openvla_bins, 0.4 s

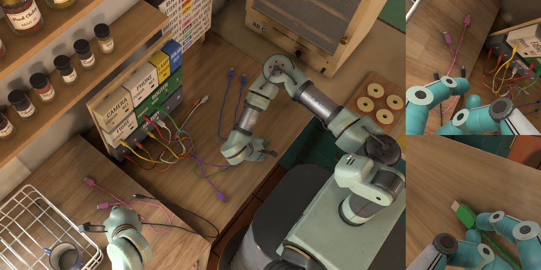R 211 41 1459, 46 -3 89, -59 74 33, 19, tips 0 28 100, 11 6 146, -11 6 146. L -223 204 1050, -30 -18 94, -32 -91 -27, 20, tips 0 -28 100, 12 -7 146, -11 -7 146. Base. Camera 1333, 2 -45 -89

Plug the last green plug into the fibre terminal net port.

128 128 128 128 128 128 23 128 128 129 116 122 122 141 122 122 128 128 128 128 128 128 37 128 128 130 128 128 128 128 128 128 128 128 128
